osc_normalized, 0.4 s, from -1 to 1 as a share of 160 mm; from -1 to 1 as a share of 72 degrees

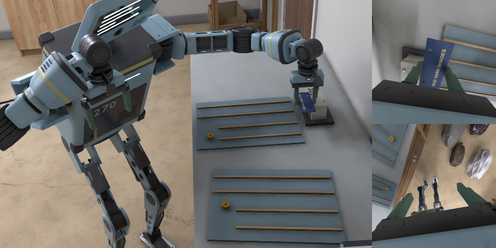R 398 -167 363, 0 0 -100, 0 -100 0, 110. L 528 557 117, 0 -1 -100, -65 -76 0, 55. Base. Camera 1382 -614 1088, -65 47 -59, 63 77 -9

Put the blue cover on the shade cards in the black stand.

[0.000, 0.000, 0.000, 0.000, 0.000, 0.000, -1.00, -0.175, 0.410, -0.008, 0.005, 0.001, 0.014, 0.14, 0.000, 0.000, 0.000]
